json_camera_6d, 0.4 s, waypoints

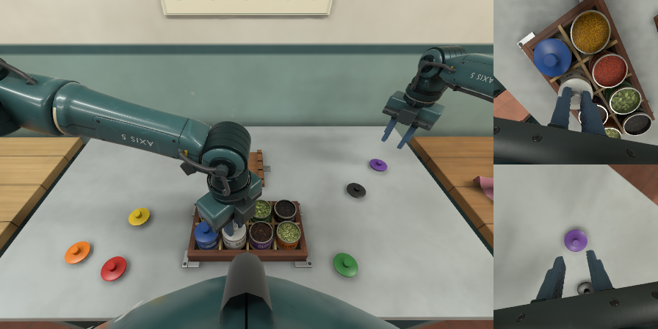R 405 -67 616, 0 69 72, 71 51 -49, 32. L -27 125 455, 0 69 72, 70 -51 49, 15. Base. Head 0 46. Camera 500, 0 -70 -72
{"right": {"position": [0.405, -0.067, 0.616], "rotation": [0.704, -0.510, 0.495, 0.710, 0.507, -0.488], "gripper": 0.032}, "left": {"position": [-0.027, 0.125, 0.455], "rotation": [-0.709, -0.509, 0.487, 0.705, -0.512, 0.491], "gripper": 0.015}, "base": [0.000, 0.000, 0.000], "head": [-0.001, 0.801]}

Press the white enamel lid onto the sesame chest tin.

{"right": {"position": [0.405, -0.067, 0.617], "rotation": [0.705, -0.514, 0.490, 0.710, 0.507, -0.489], "gripper": 0.032}, "left": {"position": [-0.028, 0.129, 0.460], "rotation": [-0.705, -0.508, 0.495, 0.709, -0.507, 0.490], "gripper": 0.000}, "base": [0.000, 0.000, 0.000], "head": [0.009, 0.792]}
